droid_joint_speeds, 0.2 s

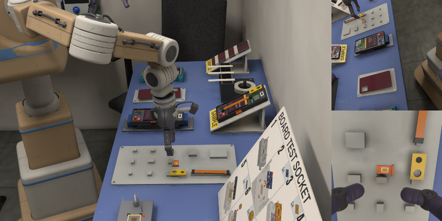R joints 100 74 -124 106 -63 -7 -126, 312 -484 62, 7 -2 -100, -42 -91 -1, 41, tips 0 -34 135, 0 23 130. L joints 72 39 -47 126 -76 17 144, 297 65 301, -10 -74 -67, -83 43 -35, 126, tips 0 75 146, 0 -74 147. Torso joints 587. Base. Camera -22 -1456 800, 27 81 -51, 93 -35 -6

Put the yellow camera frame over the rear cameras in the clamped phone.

[-0.18, -0.01, -0.05, -0.69, 0.14, 0.37, -0.60, 0.75, 0.000, 0.014, -0.003, 0.000, -0.014, -0.002, 0.00, 0.00, 0.00, 0.00, 0.00, 0.00, 0.00, 0.00, 0.000, 0.000, 0.000, 0.000, 0.000, 0.000, 0.000, 0.000, 0.000, 0.00]
